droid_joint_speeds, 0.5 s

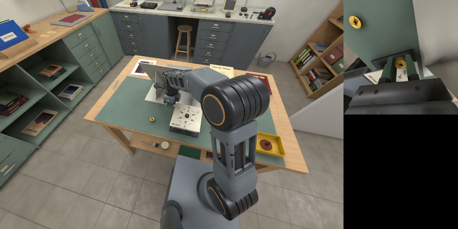R joints -39 25 98 0 57 -43, 426 293 105, 0 0 -100, 99 -14 0, 25. Torso joints 474. Camera 9 184 630, 55 14 -83, 25 -97 0

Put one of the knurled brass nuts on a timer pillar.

[0.14, -0.19, 0.21, 0.00, -0.02, -1.04, 0.77, 0.000]
